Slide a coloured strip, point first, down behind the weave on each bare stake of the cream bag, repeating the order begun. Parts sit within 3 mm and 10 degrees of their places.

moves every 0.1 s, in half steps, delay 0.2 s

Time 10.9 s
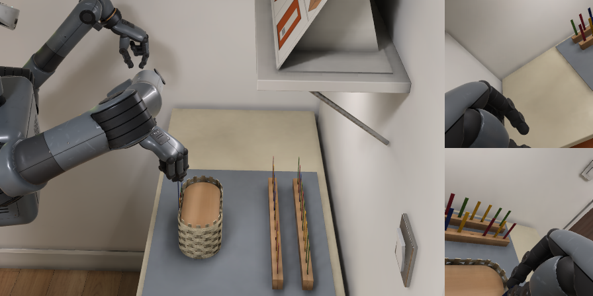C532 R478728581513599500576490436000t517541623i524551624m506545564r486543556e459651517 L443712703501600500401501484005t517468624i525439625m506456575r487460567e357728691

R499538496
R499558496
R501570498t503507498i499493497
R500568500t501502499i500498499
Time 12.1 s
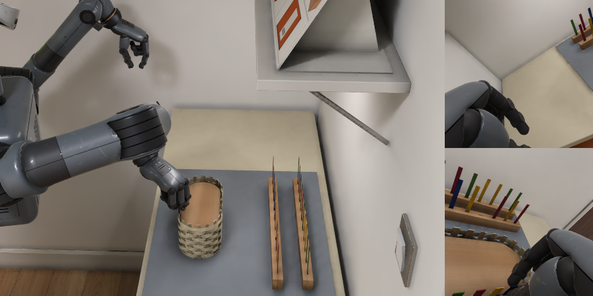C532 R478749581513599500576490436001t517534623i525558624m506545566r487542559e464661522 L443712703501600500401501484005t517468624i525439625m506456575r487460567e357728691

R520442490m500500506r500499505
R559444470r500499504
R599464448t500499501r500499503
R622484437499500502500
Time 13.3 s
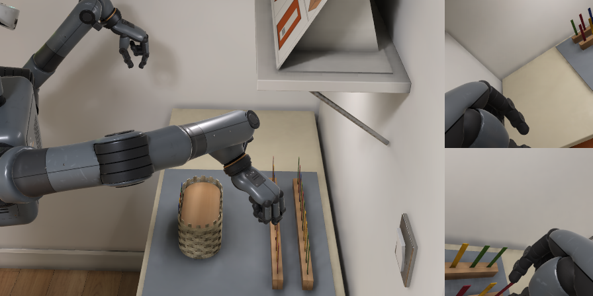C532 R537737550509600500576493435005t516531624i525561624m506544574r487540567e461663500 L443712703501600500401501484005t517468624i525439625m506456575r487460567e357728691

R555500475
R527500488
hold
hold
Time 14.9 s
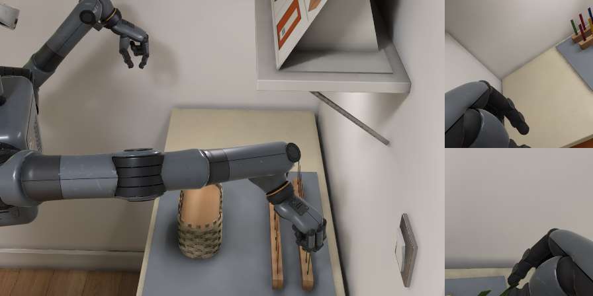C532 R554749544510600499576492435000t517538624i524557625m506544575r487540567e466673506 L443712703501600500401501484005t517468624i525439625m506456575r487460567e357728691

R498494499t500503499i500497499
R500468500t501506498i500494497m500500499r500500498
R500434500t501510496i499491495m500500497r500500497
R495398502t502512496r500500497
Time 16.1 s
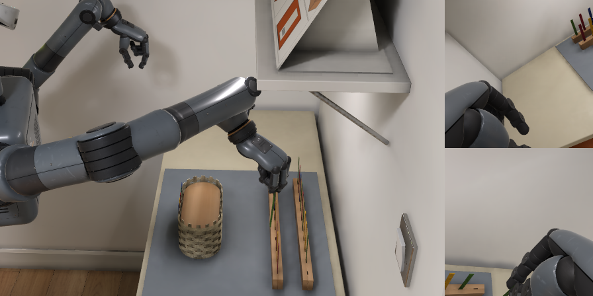C532 R527714555510599501582492444000t515543623i524552625m506544567r487540559e454652494 L443712703501600500401501484005t517468624i525439625m506456575r487460567e357728691

R371502552501488503500
R372502550501488503500
R374502549499488502500m500501499r500501499e493476519
R380510546499490502500e498476531
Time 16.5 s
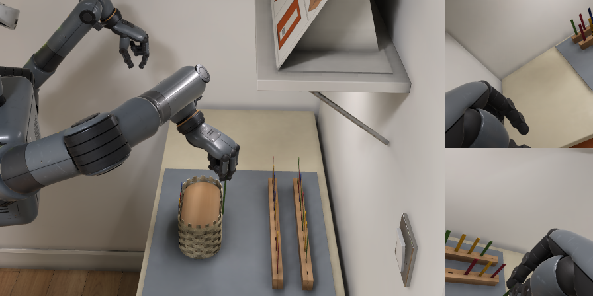C532 R500714566510599502587492451000t515543623i524552625m506544564r487541557e451648493 L443712703501600500401501484005t517468624i525439625m506456575r487460567e357728691

R396518542499494502500e506482538
R431530527
R467538514
R490528505
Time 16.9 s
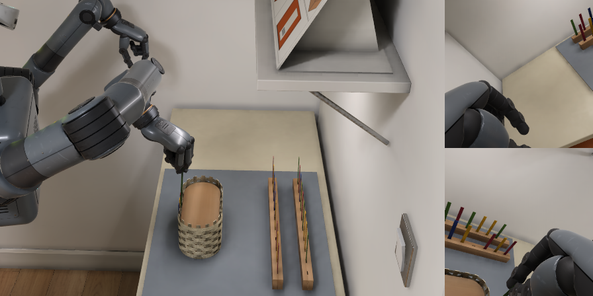C532 R478717574510599502589492456000t515543623i524552625m506545564r487542556e451644500 L443712703501600500401501484005t517468624i525439625m506456575r487460567e357728691

Rt505511496r500501500
hold
hold
R497506497502500494500
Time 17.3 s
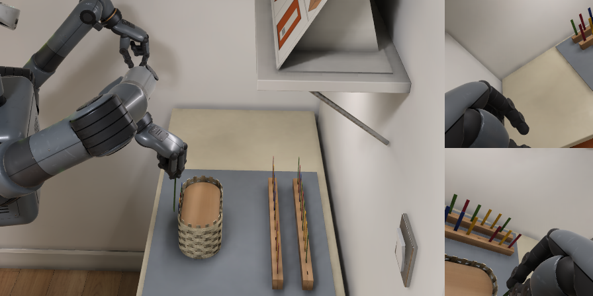C532 R477721575509600502589492455000t516543623i524552625m506545564r486543556e453645502 L443712703501600500401501484005t517468624i525439625m506456575r487460567e357728691

R498514495503500486500
R501516496
R506514500501500496500
R508514501
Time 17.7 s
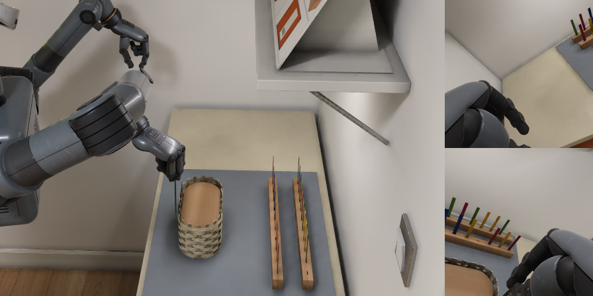C532 R477723574516599503589487455000t516543623i524552625m506545564r486543556e453645503 L443712703501600500401501484005t517468624i525439625m506456575r487460567e357728691

R508514501
R504516501
R500518500
R498512499
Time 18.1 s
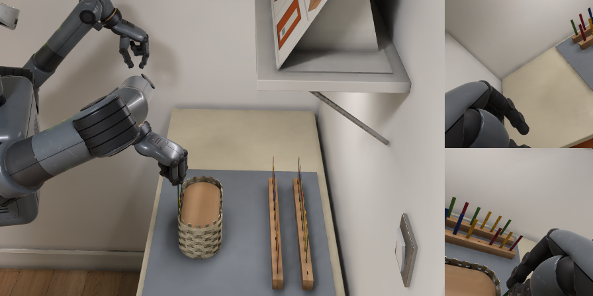C532 R478726575516599503589487455000t516543623i524552625m506545564r486543556e454647504 L443712703501600500401501484005t517468624i525439625m506456575r487460567e357728691

R500504500
Rt506511496
hold
R500504500
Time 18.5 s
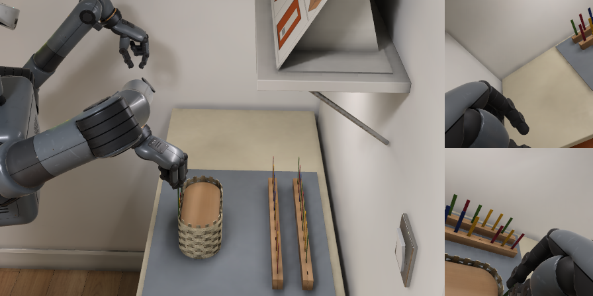C532 R478728575516599503589487455000t516543623i524552625m506545564r486543556e455647504 L443712703501600500401501484005t517468624i525439625m506456575r487460567e357728691

R499520502
R501540503
R501558503
R499570502t504509498i499491497
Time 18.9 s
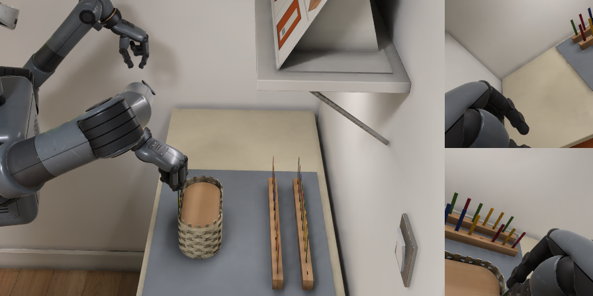C532 R478732575516599503589487455000t516543623i524552625m506545564r486543556e457649506 L443712703501600500401501484005t517468624i525439625m506456575r487460567e357728691

R500568500t501503499i500497499
R500556500t500499500i500500499e515522524
R500538500i500501500
R500522500t501499500i500502500
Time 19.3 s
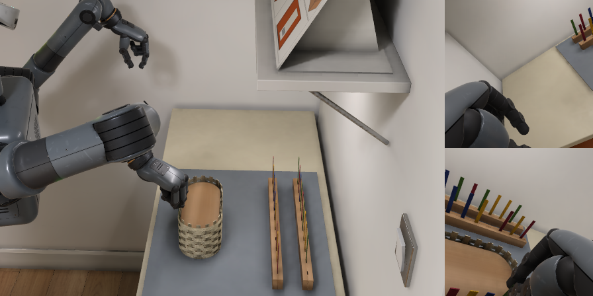C532 R478746575516599503589487455000t516542624i524553625m506545564r486543556e461655512 L443712703501600500401501484005t517468624i525439625m506456575r487460567e357728691

Rt501498500i500502500
R500502500t501494500i501505500m500500502r500499502
Rt501490499i501507500m500499505r500499505
R500494500m500498507r500499505
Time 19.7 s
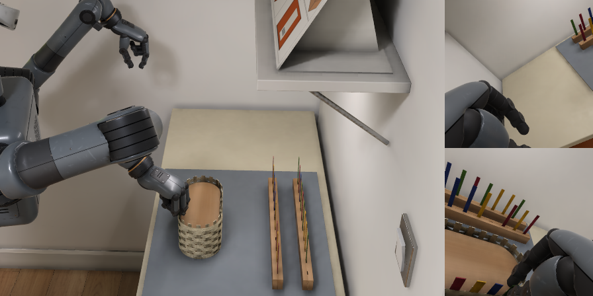C532 R478749575516599503589487455000t516538624i524556625m506545564r486543557e462656513 L443712703501600500401501484005t517468624i525439625m506456575r487460567e357728691

R505468498t500496500m500499507r500499505
R517444489m500500505r500499505
R554444468499506502500m500501504r500499504
R593462448499512504500r500499503
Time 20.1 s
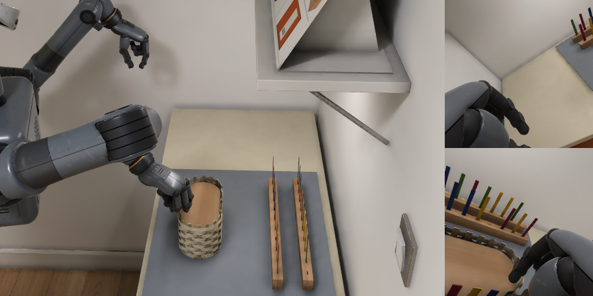C532 R480743575516599503589487455005t517531623i525561625m506543573r487541564e460653509 L443712703501600499401501484005t517468624i525439625m506456575r487460567e357728691

R614482436500516506500
R619496434500518506500
R621500435499518504500
R618500436499516502500
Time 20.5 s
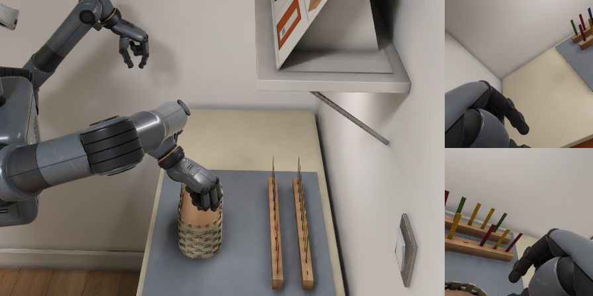C532 R502737562512599502584491446005t517531624i525562625m506544575r487540567e456654497 L443712703501600500401501484005t517468624i525439625m506456575r487460567e357728691

R611500438499514502500
R603500443499514502500e508516501
R579500458e509512505
R552500472500504500500e506508502
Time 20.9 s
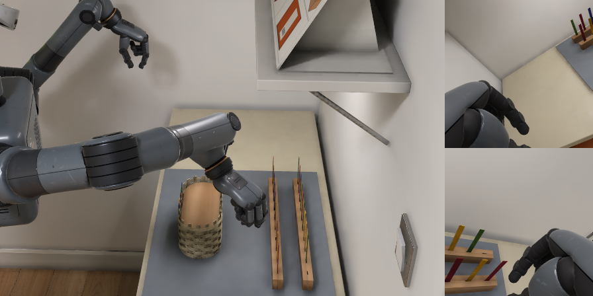C532 R526737548509600500577493437005t517531624i525562625m506544575r487540567e457659494 L443712703501600500401501484005t517468624i525439625m506456575r487460567e357728691

R524500487
hold
hold
hold
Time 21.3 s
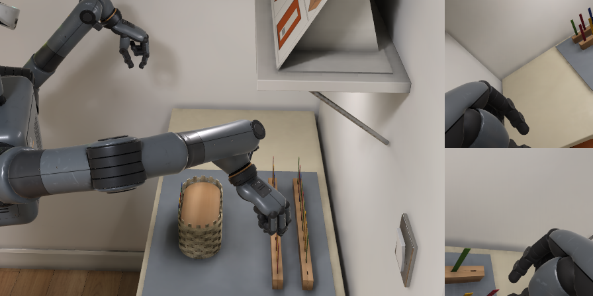C532 R533737544509600500576493435005t517531624i525562625m506544575r487540567e458660495 L443712703501600500401501484005t517468624i525439625m506456575r487460567e357728691

R512522502
R523544502
R518552502
R510546501t500503500i500497500
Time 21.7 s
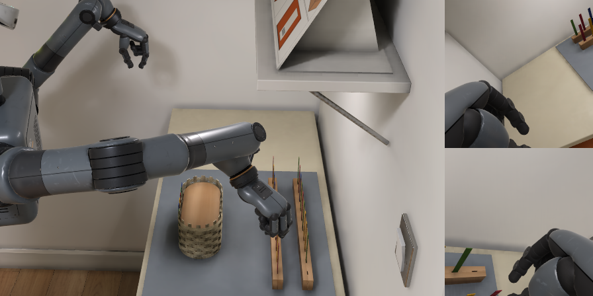C532 R535742545509600499576493436005t517531624i525562625m506544575r487540567e460663496 L443712703501600500401501484005t517468624i525439625m506456575r487460567e357728691

R504530501t500503499i499496499
R500514500t500507498i499492497m500500497r500500498
R498504499t500504500i500495500m500499500r500501500
Rt500502501i500498501m500500501r500500501
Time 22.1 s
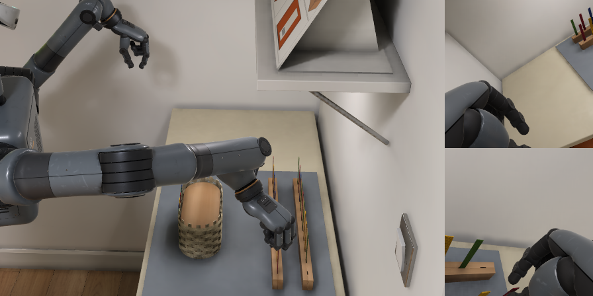C532 R537749545509600499576493436000t517535623i524557624m506544574r487540566e462666498 L443712703501600500401501484005t517468624i525439625m506456575r487460567e357728691

Rt500501501i500499501r500500501
Rt500503500i500495500
Rt500505500
R500494500
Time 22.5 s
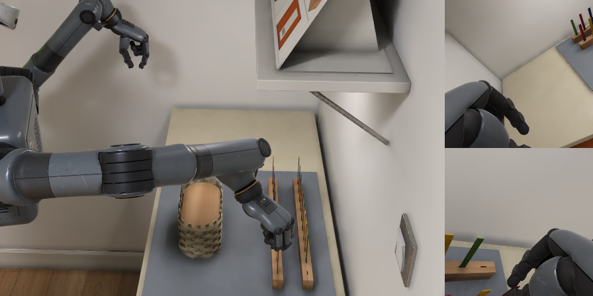C532 R537749545509600499576493436000t517538623i524554625m506544575r487540567e462666498 L443712703501600500401501484005t517468624i525439625m506456575r487460567e357728691

R500470500t501502499i500496498
R500440500t501505498i499492497m500500498r500500498
R497406501500496500500t502509496i499489495m500500497r500500497
R488386504500492500500i499490496m500500497r500500497
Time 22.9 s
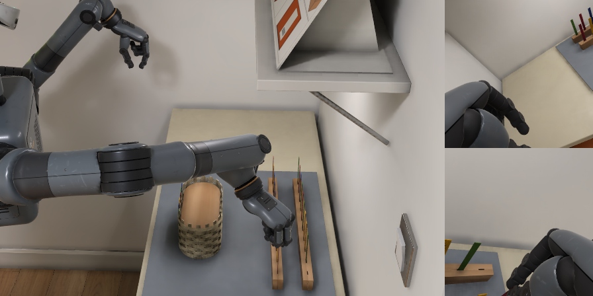C532 R537743545509600500576493436000t516539623i524551625m506544575r487540566e461663497 L443712703501600500401501484005t517468624i525439625m506456575r487460567e357728691

R466384513500480500500t502510497i499490496m500500497r500500497
R443398524500470500500m500500497r500500497
R418430535500464500500m500500497r500500497e451462457
R398462542500462500500m500500497r500500497
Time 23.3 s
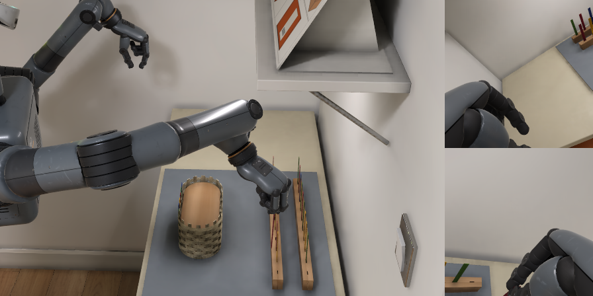C532 R530719548510600501584492447000t516540623i524550625m506544570r487540562e453654490 L443712703501600500401501484005t517468624i525439625m506456575r487460567e357728691

R385484548499460502500
R383494550499460502500m500500497r500501497
R383502550502462501500
R385504548502462501500m500500497
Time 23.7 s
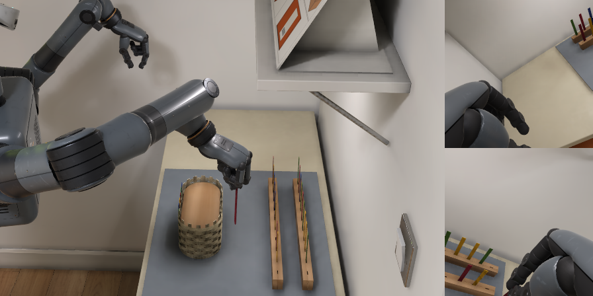C532 R506714558509600503596492474000t516540623i524550625m506544567r487541559e444650482 L443712703501600499401501484005t517468624i525439625m506456575r487460567e357728691

R395510545499468502500t503509497r500501499e487488495
R409518540499478502500e497486508
R441530528501488503500e508494513
R472534513
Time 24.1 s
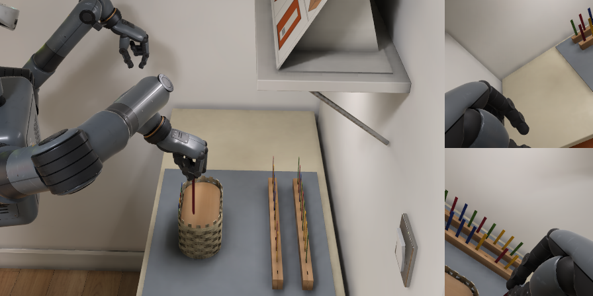C532 R484716568509599505600492496000t516540623i524550625m506544564r487542557e441648480 L443712703501600500401501484005t517468624i525439625m506456575r487460567e357728691

R490524503
hold
hold
hold
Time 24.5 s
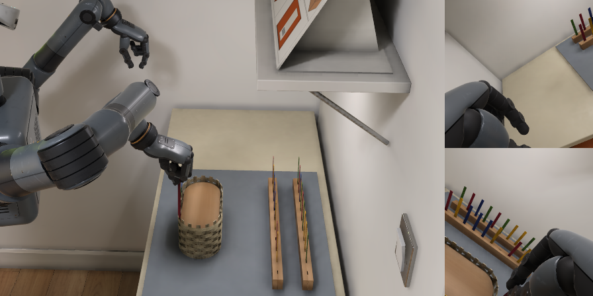C532 R480721569508600506600493498000t516540623i524550625m506544564r487542557e443648482 L443712703501600500401501484005t517468624i525439625m506456575r487460567e357728691

R501506498501500498500
R503514499503500497500
R504516501
R505514504
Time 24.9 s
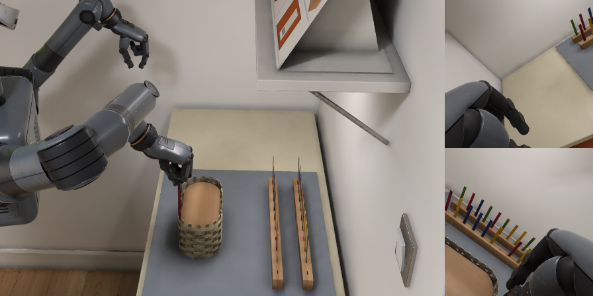C532 R480722569509599507600491498000t516540623i524550625m506544564r487542557e443649482 L443712703501600500401501484005t517468624i525439625m506456575r487460567e357728691

R507514505
R507514505
R503516503
R500518500
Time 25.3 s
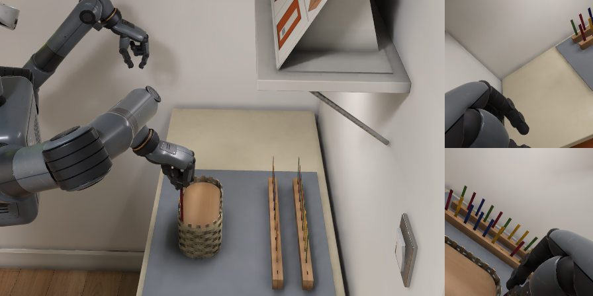C532 R482725570509599507600491498000t516540623i524550625m506544564r487542557e445649483 L443712703501600500401501484005t517468624i525439625m506456575r487460567e357728691

R499512497
hold
hold
hold
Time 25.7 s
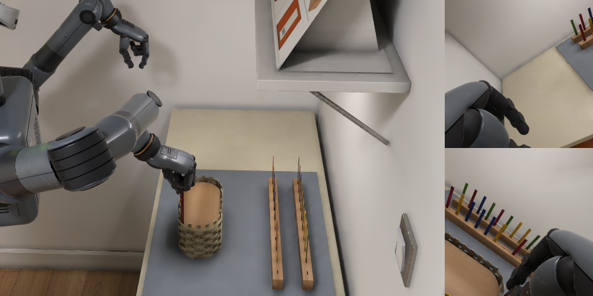C532 R482728570509599507600491498000t516540623i524550625m506544564r487542557e446650484 L443712703501600500401501484005t517468624i525439625m506456575r487460567e357728691

R499520502
R499542504
R499560502
R499570502t503507497i500493497m500501499e529518525
R498568499t501502499i500498499m500500499e527518526
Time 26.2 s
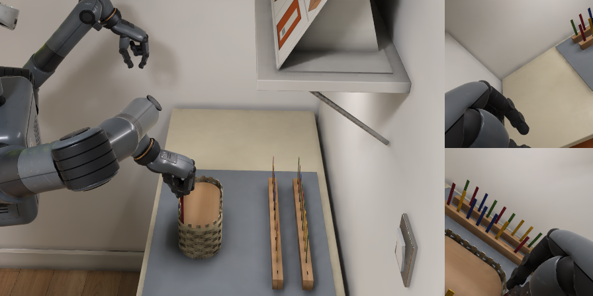C532 R482733571509599507600491498000t516540623i524550625m506544564r487542557e450653486 L443712703501600500401501484005t517468624i525439625m506456575r487460567e357728691

R498556499t500499500i500501500m500499500
R500538500t500499500i500501500m500499501
R500522500t500498500i500502500
Rt500498500i500502500
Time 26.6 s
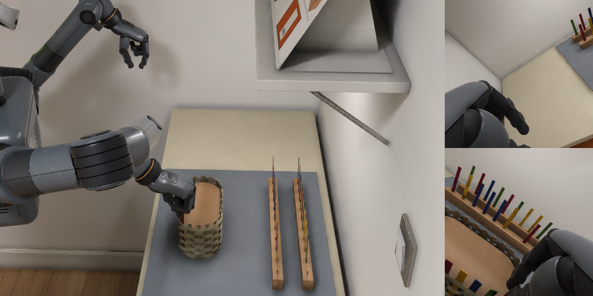C532 R481747571509599507600491498000t516539623i524552625m506544564r487542557e455657491 L443712703501600500401501484005t517468624i525439625m506456575r487460567e357728691

R500502500t501494500i501507500m500500502r500499502
Rt501493500i501508500m500500506r500499505
R500496500t501495500m500500506r500499505
R503472499m500500506r500499506
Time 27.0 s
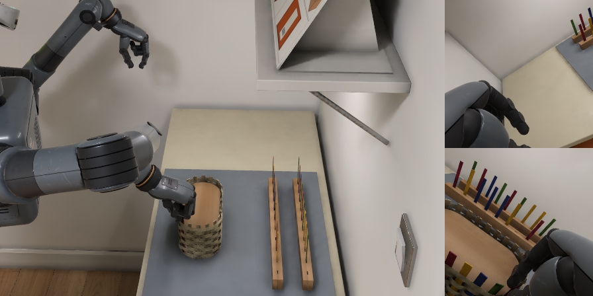C532 R481749571509599507600491498000t516535623i524556625m506544566r487541558e455657491 L443712703501600500401501484005t517468624i525439625m506456575r487460567e357728691

R512450496500504500500m500500505r500499505
R548446485498518499500i500501500
R585456475498534499500r500500502
R609476468499544502500
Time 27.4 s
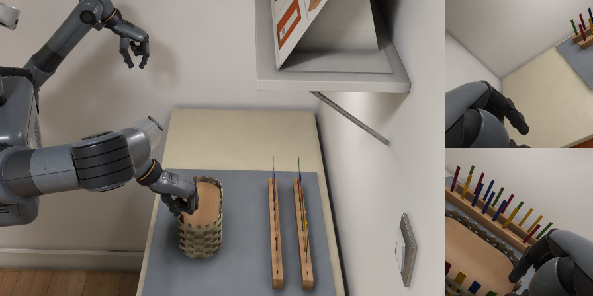C532 R484742570509599507599491495004t517531623i525561625m506543573r487540565e452654489 L443712703501600500401501484005t517468624i525439625m506456575r487460567e357728691

R618494465499550502500m500500501
R621502464497550501500e528512540
R616502467497548501500
R606500470500544500500
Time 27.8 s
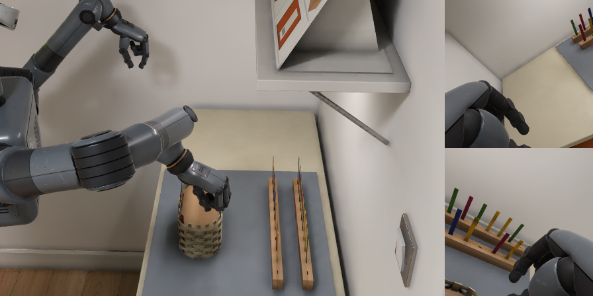C532 R507737563510599503592492462005t517531623i525562625m506544575r487540566e456656494 L443712703501600500401501484005t517468624i525439625m506456575r487460567e357728691

R595500472500536500500
R571500479498522499500
R548500485499510497500
R522500493
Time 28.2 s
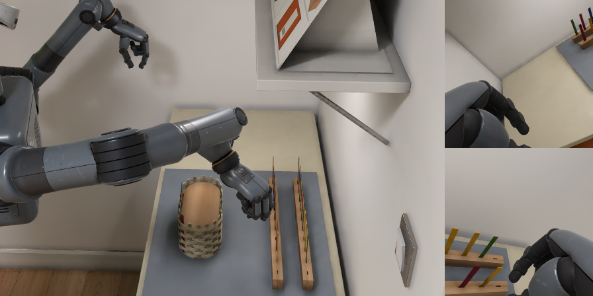C532 R529737556509600500578493437005t517531623i525562625m506544575r487540566e461661501 L443712703501600500401501484005t517468624i525439625m506456575r487460567e357728691

R507498498501500498500
hold
hold
R511522498
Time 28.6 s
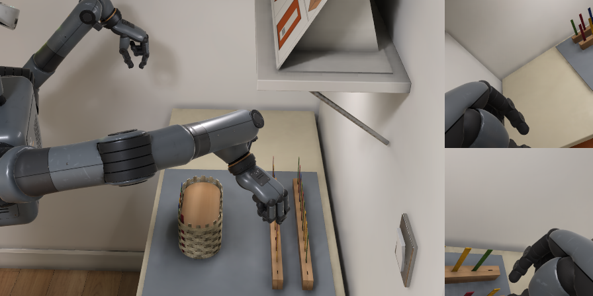C532 R533737555509600499576492435005t517531623i525562625m506544575r487540566e462662502 L443712703501600500401501484005t517468624i525439625m506456575r487460567e357728691

R522544497
R520554498
R511546500t500501500i500498500
R503530499
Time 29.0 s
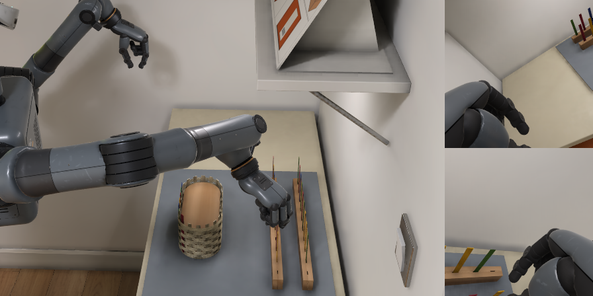C532 R536743554509600499576492435005t517531623i525562625m506544575r487540566e464666504 L443712703501600500401501484005t517468624i525439625m506456575r487460567e357728691

R498512499t501505499i500495498m500500498r500500499
R497504501t500503500i500496500m500501500r500500501
Rr500500501
Rt500501501i500498501m500500501
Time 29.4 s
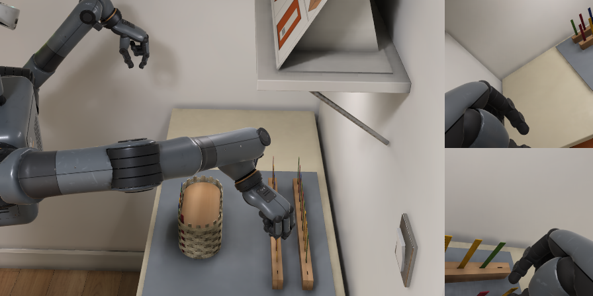C532 R537749554510600499576492435000t517534623i524558624m506544574r487540566e465668505 L443712703501600500401501484005t517468624i525439625m506456575r487460567e357728691

Rt500502501i500496500
Rt500503500i500495500
Rt500505500i500495500
Rt500505500
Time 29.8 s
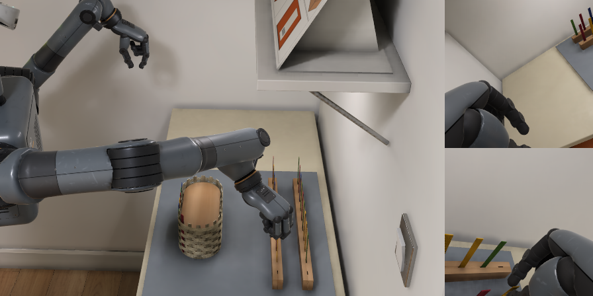C532 R537749555510600499576492435000t517536624i524555625m506544575r487540567e465668505 L443712703501600500401501484005t517468624i525439625m506456575r487460567e357728691

R500494500t500505500
R501468498t500502499i499495498m500500499r500500499
R500436500500498500500t501505497i499491496m500500497r500500497
R496400501500492500500t502509496i499488495
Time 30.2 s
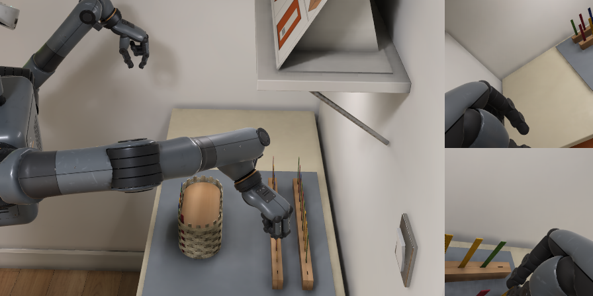C532 R537748555510600499576492435000t517539624i524552626m506544575r487540567e464667504 L443712703501600500401501484005t517468624i525439625m506456575r487460567e357728691

R484380503500480500500i499490496m500500497r500500497
R457380508500456500500m500500497r500500497
R428398511499436502500m500500497r500500497
R399434515501426503500m500500497r500500497e429470407
